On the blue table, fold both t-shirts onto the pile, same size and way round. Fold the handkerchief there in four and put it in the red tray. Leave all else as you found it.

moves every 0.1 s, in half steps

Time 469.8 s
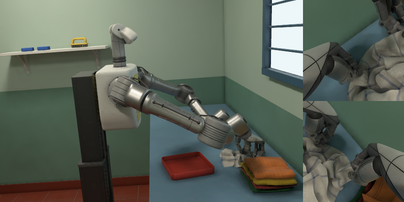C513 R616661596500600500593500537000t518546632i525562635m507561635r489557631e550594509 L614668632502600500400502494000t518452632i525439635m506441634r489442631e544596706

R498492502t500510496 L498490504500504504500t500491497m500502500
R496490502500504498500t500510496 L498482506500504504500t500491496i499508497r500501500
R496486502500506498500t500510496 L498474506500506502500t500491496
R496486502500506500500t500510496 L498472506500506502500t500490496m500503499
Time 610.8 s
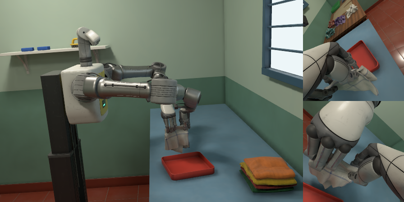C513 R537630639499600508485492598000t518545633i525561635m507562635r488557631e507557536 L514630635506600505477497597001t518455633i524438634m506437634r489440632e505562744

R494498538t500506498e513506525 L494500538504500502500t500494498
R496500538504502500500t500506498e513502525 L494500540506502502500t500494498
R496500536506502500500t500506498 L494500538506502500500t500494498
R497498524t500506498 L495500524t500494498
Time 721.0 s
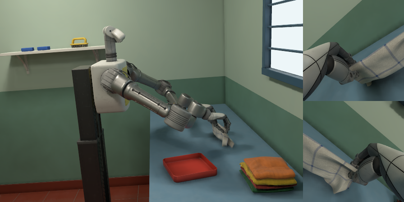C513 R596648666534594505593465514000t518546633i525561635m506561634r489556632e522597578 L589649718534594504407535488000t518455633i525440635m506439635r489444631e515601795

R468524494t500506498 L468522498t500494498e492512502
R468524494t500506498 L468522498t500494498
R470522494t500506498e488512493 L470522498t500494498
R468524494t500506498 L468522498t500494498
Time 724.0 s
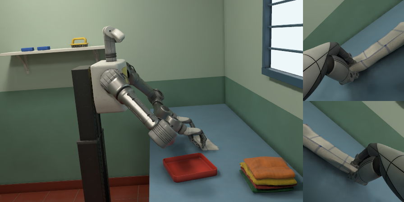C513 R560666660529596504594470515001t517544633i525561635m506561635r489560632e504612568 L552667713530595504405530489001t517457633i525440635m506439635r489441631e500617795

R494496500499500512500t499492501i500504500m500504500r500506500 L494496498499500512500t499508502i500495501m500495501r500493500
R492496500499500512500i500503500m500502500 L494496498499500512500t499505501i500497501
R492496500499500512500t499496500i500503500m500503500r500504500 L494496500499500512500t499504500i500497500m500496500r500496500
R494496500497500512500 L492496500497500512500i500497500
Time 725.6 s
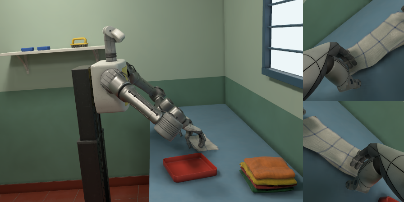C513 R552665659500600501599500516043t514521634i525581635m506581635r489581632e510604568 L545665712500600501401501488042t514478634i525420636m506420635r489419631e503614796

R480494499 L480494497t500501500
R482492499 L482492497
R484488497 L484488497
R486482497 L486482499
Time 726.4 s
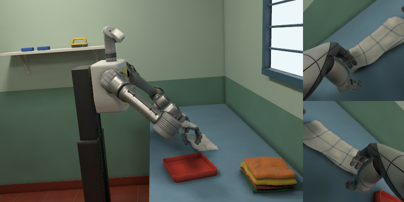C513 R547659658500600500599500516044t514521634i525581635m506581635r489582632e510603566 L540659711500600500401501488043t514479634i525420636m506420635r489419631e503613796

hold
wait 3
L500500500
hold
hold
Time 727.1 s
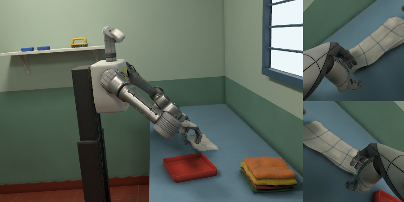C513 R547659658500600500599500516044t514521634i525581635m506581635r489582632e510603566 L540659711500600501401500488043t514479634i525420636m506420635r489419631e503613796

hold
R502496500500496500500t499497500i500503500m500503500r500503500 L498496500500504500500t499504500i500497500m500496500r500496500
R508492498500492500500t499493500i500507500m500507500r500507500 L500492500500510500500t499507500i500493500m500493500r500493500
R514488499500486500500t498490500i500510500m500510500r500510500e511470491 L502490498500516500500t498510500i500490500m500490500r500490500
R518486499500482500500t498489500i500511500m500511500r500511500 L504488498500520500500t498511500i500489500m500489500r500489500
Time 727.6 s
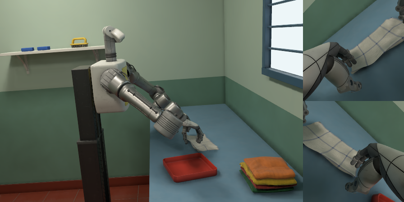C513 R549657658500600500598500521056t513515634i525587635m506587635r489588632e511600565 L540658711500600501400500495056t513485634i525413636m506413635r489413631e504611798

R524484497500478500500t498489500i500511500m500511500r500511500 L504486498500524500500t498511500i500489500m500489500r500489500
R526484498500474500500t498489500i500511500m500511500r500511500 L504484496498528502500t498511500i500489500m500489500r500489500
R528482498500472498500t499491500i500509500m500509500r500509499 L504484494498530502500t499509500i500491500m500491500r500491500
R526482498500472500500 L506484494498530500500
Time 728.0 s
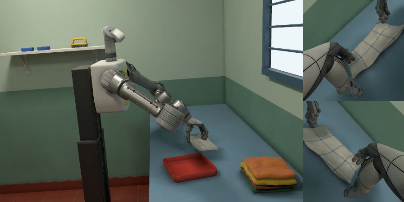C513 R555654658500600500592500539083t511502634i525601636m506601635r489601632e513592562 L542655710500600500401500514083t511498634i525400636m507400636r489399632e505605802

R526484498500474500500 L506486494500528500500e511462519
R526486498502474500500 L506486492500528500500e513460517
R526488500502474500500 L505488490498530500500
R526488500500474500500 L505488490498530500500
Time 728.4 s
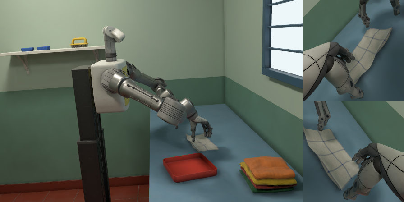C513 R561652658500600500583500556087t510499634i525603636m506603635r489604631e515584560 L544653709500600500406500535087t510501634i525397636m507397635r489397632e507597806

R524490499500472500500 L505492490500530500500
R522492499500472498500e516458501 L507492490500528500500
R522494499500474498500 L505494490498528500500
R522496499500474500500 L505496488498530500500
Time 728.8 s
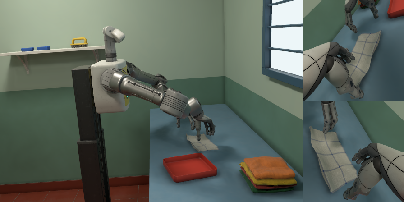C513 R566650658500600499570500572087t510499634i525603636m506603635r489604631e518575560 L545651707500600500416500555087t510501634i525397636m507397635r489397632e508591808

R524496501500472500500 L505498488500530500500
R526498506502472500500 L507498484500528500500
R525498510502472500500 L505498480498526500500
R527498514500470500500 L505498478498526500500
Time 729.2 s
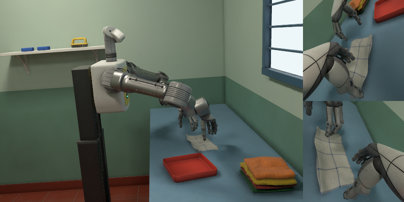C513 R572650659500600500553500585087t510499634i525603636m506603635r489604631e523567564 L547651703500600500430500571087t510501634i525397636m507397635r489397632e511586808

R527500520500470500500 L505498476500528502500e529470484
R527500524500472500500 L506498474500528500500e533468478
R525500526500472500500 L506500472500528500500
R522500527498470500500 L506500470498528500500
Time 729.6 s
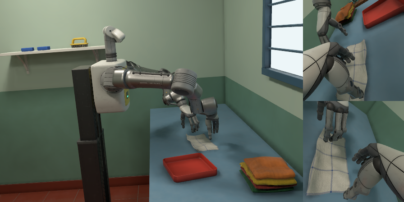C513 R578651664500600500533500594087t510499634i525603636m506603635r489604631e532554576 L548652698500600500446500584087t510501634i525397636m507397635r489397632e517581804

R520500529498472500500 L506500472498526500500
R514498533498472500500 L504500474500526500500
R504500532500472500500 L504500474500526500500
R500502530500474500500 L504500472500524500500
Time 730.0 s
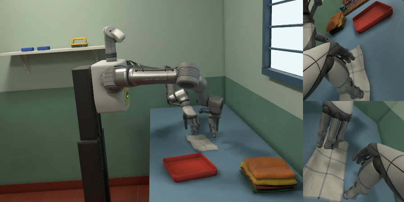C513 R582651671500600500513500599087t510499634i525603636m506603635r489604631e537552586 L550652692500600500464500593087t510501634i525397636m507397635r489397632e524575798

R496504538500480500500e512536531 L504502472500520498500
R493506548502484500500e512528535 L501504476500514496500
R489508553502488500500 L501506478498512494500
R487512551500488500500 L501510480498512494500
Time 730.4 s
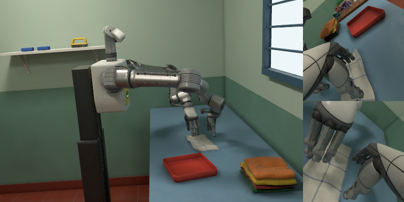C513 R581653680500600501500499600087t510499634i525603636m506603635r489604631e540558593 L551653687502600500475501597087t510501634i525397636m507397635r489397632e528574793

R485514543500488498500 L501512482498512496500
R484516529502488498500 L501516486500512496500
R481522515 L504522492
R478530503 L504530496
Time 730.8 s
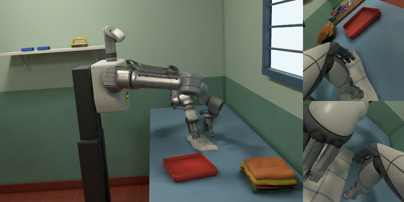C513 R578657687500600501492499600087t510499634i525603636m506603635r489604631e541563598 L552657684505600499483502599087t510501634i525397636m507397635r489397632e530575790

R482534499500500500500 L502534500
R488532499e500524508 L500532500
R494526500e501520512 L498524500
R496516498 L498518500
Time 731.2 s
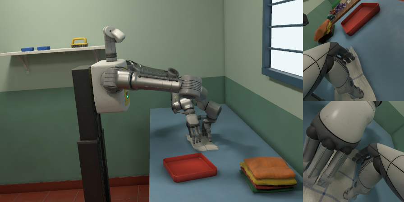C513 R576664687500600501492499600087t510499634i525603636m506603635r489604631e541567599 L553664684505600499483502599087t510501634i525397636m507397635r489397632e529580789

R496506498
hold
R498498500
hold
hold
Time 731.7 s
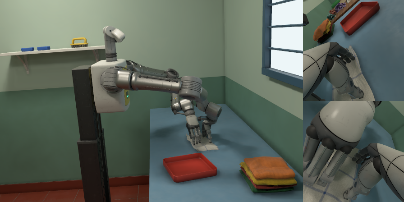C513 R576665687500600501492499600087t510499634i525603636m506603635r489604631e540568599 L553665684505600499483502599087t510501634i525397636m507397635r489397632e529581789

L498500500
R496500500 L496502500500502498500
R496502500 L496504500
R494506500 L498506500
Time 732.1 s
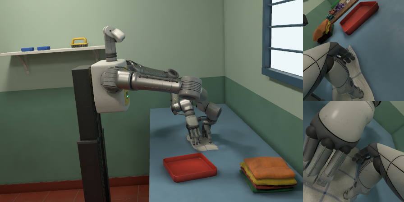C513 R575666687500600501492499600087t510499634i525603636m506603635r489604631e540568599 L553666684506600499484502599087t510501634i525397636m507397635r489397632e529581789

R494506500 L498506500498502500500
R496504500 L496506500
R496502500 L496504500
R496502500 L498502500i500500499
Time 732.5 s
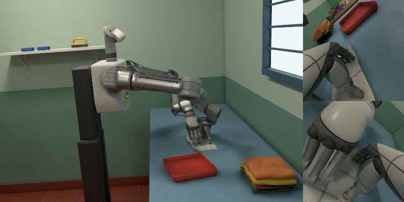C513 R575667687500600501492499600087t510499634i525603636m506603635r489604631e540569599 L553667684506600498485503599087t510501634i525397636m507397635r489397632e528582789

L498500500t500498500m500501500r500502500
Lt500493501i500503501m500502500r500505500
Lt500489501i500505501m500504500r500506500
Lt500493500i500504501
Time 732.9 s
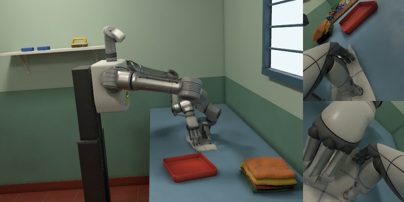C513 R575667687500600501492499600087t510499634i525603636m506603635r489604631e540569599 L553667685506600498485503599077t511493635i525401636m507400635r489402632e528582789

Lt499498500i500501500m500501500
Lm500501500r500502500
L498500500t499502500i500500499m500501500r500503500
R498500498 L498504500t499502499
L498506500
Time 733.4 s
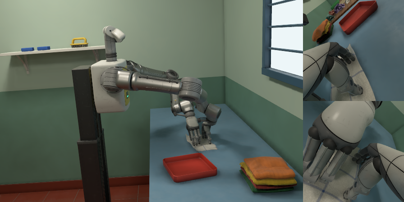C513 R575667687500600501492499600087t510499634i525603636m506603635r489604631e540569599 L553668685506600498485503599076t511494635i525401635m506401635r489405632e528583789

R496500500 L498506498t499502499i500499500
R496500500 L498506498t500500499i500501500m500502500r500502500
L498506500t500499500
R498502500 Lr500502500
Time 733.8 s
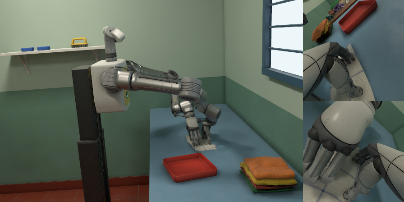C513 R575668687500600501492499600087t510499634i525603636m506603635r489604631e540570599 L553668684506600498485502599077t511496633i525402635m506403635r489407632e528583788

Li500502500m500502500r500502500
hold
R498500498t500502500i500498500m500499500r500497500
R498502498t500507500i500496500m500497500r500494500
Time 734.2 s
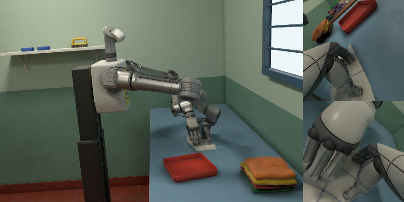C513 R575668687500600501492499600087t510499634i525602636m506603635r489603631e540570599 L553668684506600499485502599076t511495634i525403635m506404635r489409632e528583788

Rt500508501i499495501 Lt500501500i500499500m500499500r500496500
Rt500508500i500495500m500496500r500495500 Lt500503500i500497500m500496500r500492500
R498502500t500507500i500496500m500496500r500496500 Lr500491500
Rt500506500 Lt499504500i500497500m500496500
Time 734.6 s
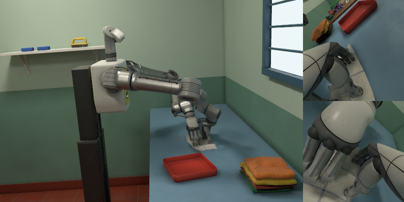C513 R575668687500600501492499600077t511505634i525596636m506599635r489596631e540570599 L553668684506600499485502599079t511496634i525401635m506401635r489402632e528583788

Rt500505500i500498500m500496500r500496500 Lm500497500
Rt500503500r500496500 Lt499504500
Rt500502500 Lt499505500m500499500
Rt500501500 Lt500499500i500501500r500503500
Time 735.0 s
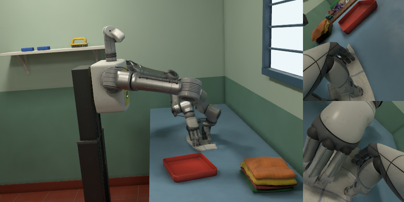C513 R575668687500600501492499600073t511506634i525594636m507596635r489592631e540570600 L553668684506600499485502599081t511496634i525400635m507399635r489399632e528583788

Rt500499500i500502500m500500501r500503501 Lt500494500i500504500m500502500r500506500
Rt500498500i500504500m500502501r500506501 Lt500490500i500506501m500503500
Rt500497500r500507500 Lt500491500
Rm500503500 Lt500492500m500503500r500502500
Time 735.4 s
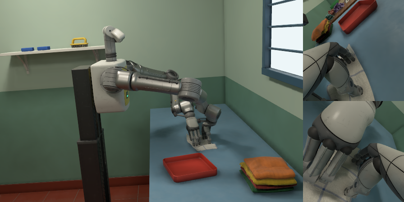C513 R575668687500600501492499600076t511505634i525598636m507596635r489597632e540570599 L553668685506600499485502599075t511494634i525403636m507401635r489405632e528583788

Rm500503500 Lt500495500r500502500
Ri500501500m500501500r500498500 L498504500t500493500i500504500m500502500
Rt500504500i500499500m500498500r500494500 Lt500493500r500502500
Rt500509500i500496500m500496500 Lt500494500
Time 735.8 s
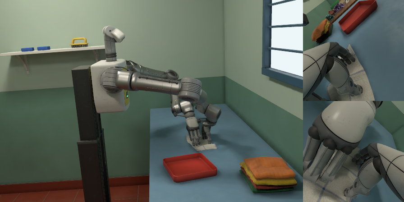C513 R575668687500600501492499600078t511504634i525598636m507597635r489597631e540570599 L553668685506600498485502599072t512492634i525405636m506403635r489407632e528583788

Rt500509500 Lt500496500m500501500r500502500
Rt500508500i500496500m500496500r500498500 Lt500492500i500504500m500502500r500502500
R496504500t500508500i500496500m500496500r500496500 Lt500493500
Rt500507500i500496500m500495500r500496500 Lt500491500i500504500m500502500
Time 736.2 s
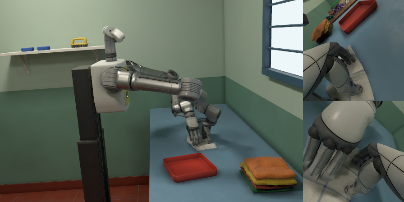C513 R575668687500600501492499600067t512510634i525593636m507593635r489592631e540570600 L553668685506600498485502599068t512490634i525407636m506405635r489409632e528583788

Rt500508500i500496500m500495500r500496500 Lt500491500i500504500m500503500r500502500
R498502500t500508500i500496500m500495500r500496500 Lt500491500i500504500r500503500
Rt500507500i500496500m500496500r500496500 Lt500491500i500504500m500503500
R498504498t500507500i500496500m500495500r500495500 Lt500491499i500504499m500503499r500503500
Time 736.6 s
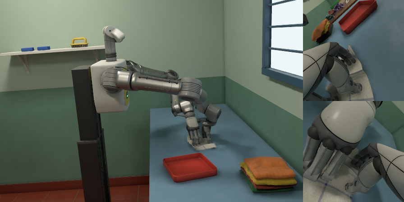C513 R575668687500600501492499600056t513516634i525588636m507588635r489587631e540570600 L553668685506600499485502599061t512487634i525411636m506408635r489412632e528583788

R496504498i500496500m500496500r500495500 Lt500491499i500504499m500503499r500503500
Rt500507499i500496500m500496500r500495500 Lt500491499i500504500m500504500r500503500
Rt500505499m500496500r500496500 Lt500492499i500504500m500504500r500504500
Rt500506499i500496499m500496500r500496500 Lt500492499i500504500
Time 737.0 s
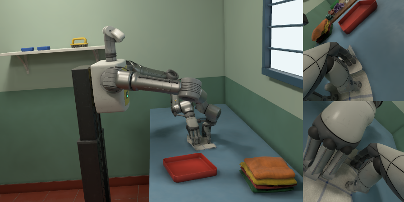C513 R575668687500600501492499600047t514521634i525584636m507583635r489581631e540570600 L553668685506600498485502599050t514480633i525415635m506412635r489415632e528583788

Rt500503500r500496500 Lt500494500i500505500m500503500r500504500
Rt500506500i500496500m500496500 Lt500494500i500505500m500503500r500504500
Rt500505500r500498500 Lt500495500m500503500
Rt500507499i500497500m500496500r500498500 Lt500494499i500504499m500503500r500503500
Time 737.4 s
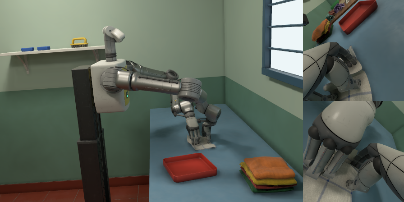C513 R575668687500600501492499600039t514524634i525580635m507579635r489577631e540570599 L553668685506600498485503599043t514477634i525419635m506416635r489420632e528583788

Rt500505499i500496499r500497500 Lt500494499i500504499m500503500r500503500
Rt500506499i500496499m500496499r500497500 Lt500494499m500503500
Rt500505500i500497500r500497500 Lt500495500r500502500
Rt500504500i500498500m500497500 Lt500495500i500502500m500502500r500502500
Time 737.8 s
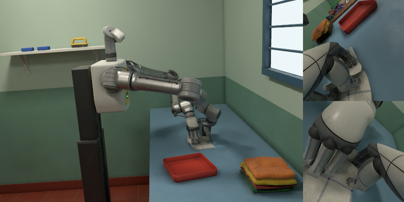C513 R575668687500600501492499600030t515529633i525576635m507575634r489574631e540570599 L553668685506600498485502599036t515474633i525422634m506419635r489423632e528583788

R498504500t500504500i500498500m500498500r500498500 L498506498t500495500m500502500
Rt500504499i500497499m500497500r500498500 L498506498t500494499i500502500m500502500r500502500
Rt500504499i500497500r500497500 Lt500494499i500502500m500502500
R496504498t500503499m500498500 L498504498t500494499i500502500m500502500r500502500
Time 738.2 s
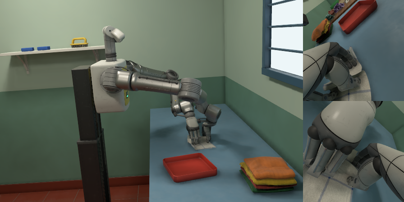C513 R575668687500600501492499600024t516533633i525573634m507572634r489571631e540570600 L553668685506600499485502599033t515472633i525425634m506422635r489425632e528583788

Rt499502500i500498500 Lt500494499i500502500
Rt499502500m500498500 Lt500495499i500502500r500502500
Rt499502500i500498500r499499500 Lt500496500i500502500m500501500
Rt499501500r499498500 Lt500497500i500502500m500502500r500502500
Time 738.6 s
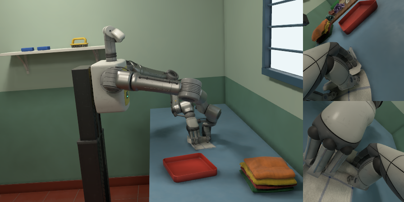C513 R575668687500600501492499600021t516534632i525572634m507571634r489570631e540570599 L553668684506600498485503599026t516467632i524426634m506423635r489427632e528583788

Rt499499501 Lt499498500i500502500
Rt499498501i500500501m500500501 Lt499498500i500503500m500502500r500502500
Rt499497501r500499500 Lt500497500m500502500
Rm500499501r500499500 Lt500497500i500503500r500502500
